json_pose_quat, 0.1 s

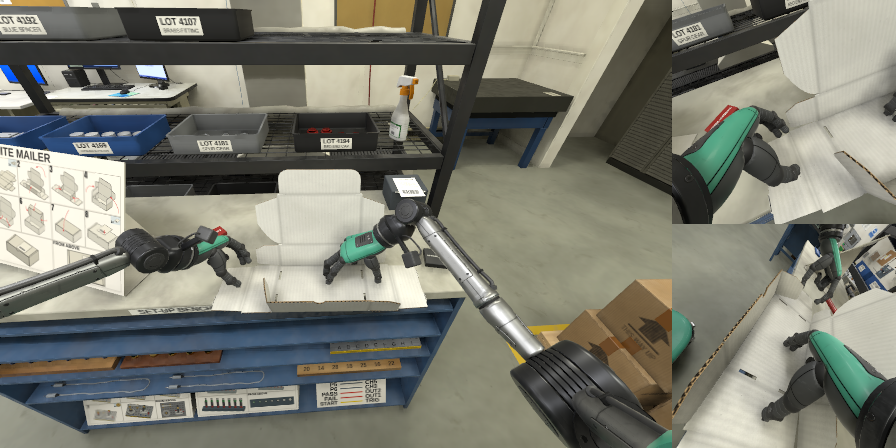R 502 -112 215, 3 3 -100, 16 99 3, 96, tips 15 -13 122, 24 106 124, 6 107 125, -10 40 66, -22 39 60. L 545 151 236, -4 -40 -91, -99 13 -1, 54, tips 15 -12 124, 23 -81 126, 6 -81 125, -10 -40 66, -22 -39 60. Base. Head -8 36. Camera 105 -10 710, 77 -11 -63, -14 -99 1
{"right": {"position": [0.502, -0.112, 0.215], "rotation": [0.014, 0.079, 0.997, 0.015], "gripper": 0.096, "thumb": [0.015, -0.013, 0.122], "index": [0.024, 0.106, 0.124], "middle": [0.006, 0.107, 0.125], "ring": [-0.010, 0.040, 0.066], "little": [-0.022, 0.039, 0.060]}, "left": {"position": [0.545, 0.151, 0.236], "rotation": [0.153, 0.646, -0.735, 0.140], "gripper": 0.054, "thumb": [0.015, -0.012, 0.124], "index": [0.023, -0.081, 0.126], "middle": [0.006, -0.081, 0.125], "ring": [-0.010, -0.040, 0.066], "little": [-0.022, -0.039, 0.060]}, "base": [0.000, 0.000, 0.000], "head": [-0.141, 0.628]}

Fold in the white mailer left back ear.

{"right": {"position": [0.501, -0.117, 0.196], "rotation": [0.003, 0.081, 0.997, 0.001], "gripper": 0.089, "thumb": [0.017, -0.008, 0.123], "middle": [0.006, 0.087, 0.128], "little": [-0.021, 0.039, 0.060]}, "left": {"position": [0.583, 0.146, 0.235], "rotation": [0.153, 0.646, -0.735, 0.139], "thumb": [0.016, -0.012, 0.125], "ring": [-0.010, -0.040, 0.065], "little": [-0.021, -0.039, 0.060]}}
